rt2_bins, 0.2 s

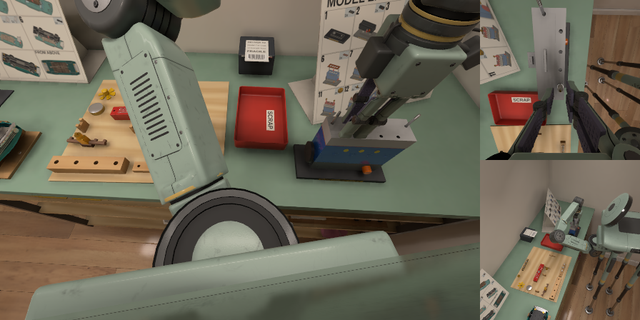R 407 -239 190, -1 -1 -100, -98 19 0, 22. Base. Head -8 61. Camera 221 -10 449, 48 -7 -88, -15 -99 0

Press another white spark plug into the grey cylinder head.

0 129 134 150 128 128 139 203 128 128 128 128 128
